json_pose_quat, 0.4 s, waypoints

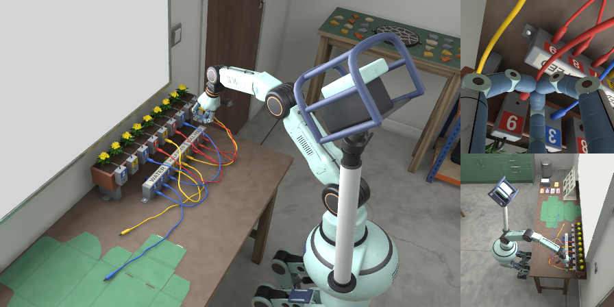R 635 -235 120, 25 0 -97, 0 100 0, 0, tips 0 -10 133, 3 3 134, -7 4 133. Base. Camera -55 1090 1228, 29 -70 -65, -89 -44 8
{"arm": {"position": [0.635, -0.235, 0.120], "rotation": [0.124, -0.001, 0.992, -0.001], "gripper": 0.000, "thumb": [0.000, -0.010, 0.133], "index": [0.003, 0.003, 0.134], "middle": [-0.007, 0.004, 0.133]}, "base": [0.000, 0.000, 0.000]}

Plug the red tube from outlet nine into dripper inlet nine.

{"arm": {"position": [0.640, -0.231, 0.117], "rotation": [0.160, 0.034, 0.986, -0.007], "gripper": 0.005, "thumb": [0.000, 0.004, 0.123], "index": [-0.017, -0.010, 0.115], "middle": [0.008, -0.005, 0.118]}}
